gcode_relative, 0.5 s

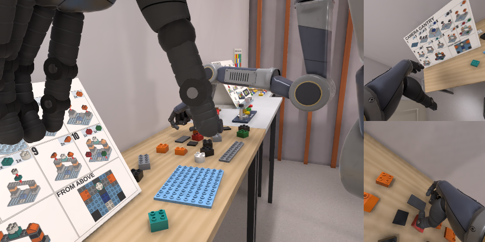R 449 -368 33, 0 0 -100, 94 -33 0, 28, tips 16 17 107, 16 77 108, 6 44 75, -10 40 66, -21 39 60. L 349 310 260, 0 0 -100, -100 0 0, 96, tips 15 12 123, 21 -106 124, 4 -106 125, -13 -107 122, -28 -104 102. Base. Camera 276 452 296, 21 -94 -26, -98 -20 -5

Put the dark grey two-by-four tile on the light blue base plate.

T1 G91 G1 X0.9 Y1.3 Z-0.6 A0.0 B0.0 C0.0 S28.4
